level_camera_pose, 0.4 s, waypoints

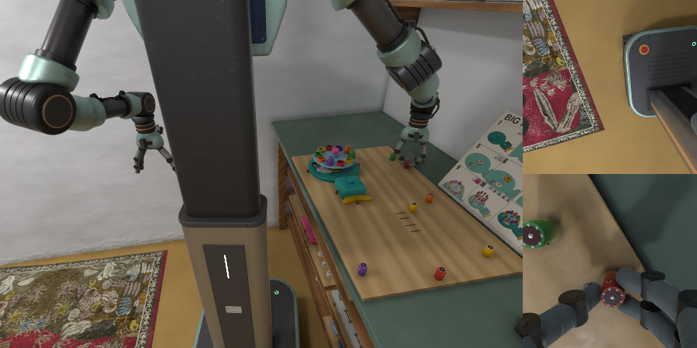R 535 566 934, 0 100 0, 94 0 -35, 10, tips 0 -14 145, 12 13 146, -12 13 146. L -379 498 829, 0 100 0, 98 0 -22, 126, tips 0 75 145, 12 -74 147, -12 -74 147. Base. Camera 608, -2 54 84, 100 4 0
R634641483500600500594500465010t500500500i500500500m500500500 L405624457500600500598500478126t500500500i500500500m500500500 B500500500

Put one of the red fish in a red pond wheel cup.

R632636484500600500594500465000t500507497i500495498m500495498
